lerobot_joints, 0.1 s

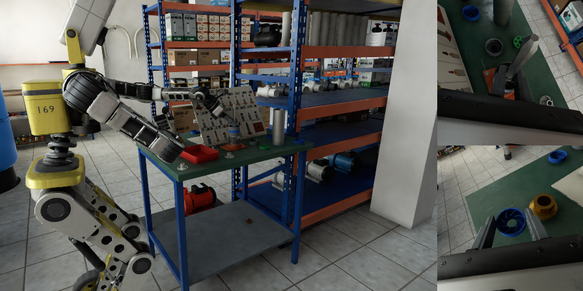R joints 48 1 -80 92 -144 39 14, 368 251 65, 23 84 -50, 97 -26 0, 52. L joints 74 25 -76 72 -126 49 28, 674 84 120, 66 -29 -69, -40 -92 0, 15. Torso joints 342. Base. Camera 50 -1095 426, 40 87 -30, 91 -42 -2
{"right_j1.pos": 48.5, "right_j2.pos": 0.9, "right_j3.pos": -79.7, "right_j4.pos": 91.6, "right_j5.pos": -143.9, "right_j6.pos": 38.9, "right_j7.pos": 13.9, "right_grip.pos": 47, "left_j1.pos": 73.6, "left_j2.pos": 25.2, "left_j3.pos": -75.9, "left_j4.pos": 71.5, "left_j5.pos": -125.9, "left_j6.pos": 49.1, "left_j7.pos": 27.9, "left_grip.pos": 14, "t1.pos": 341.8, "forward.pos": 0.0, "left.pos": 0.0, "turn_left.pos": 0.0}

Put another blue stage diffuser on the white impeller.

{"right_j1.pos": 48.5, "right_j2.pos": 0.8, "right_j3.pos": -79.7, "right_j4.pos": 91.7, "right_j5.pos": -143.9, "right_j6.pos": 39.0, "right_j7.pos": 14.0, "right_grip.pos": 44, "left_j1.pos": 73.9, "left_j2.pos": 24.9, "left_j3.pos": -76.0, "left_j4.pos": 71.0, "left_j5.pos": -125.0, "left_j6.pos": 50.2, "left_j7.pos": 27.4, "left_grip.pos": 8, "t1.pos": 341.6, "forward.pos": 0.0, "left.pos": 0.1, "turn_left.pos": 0.0}
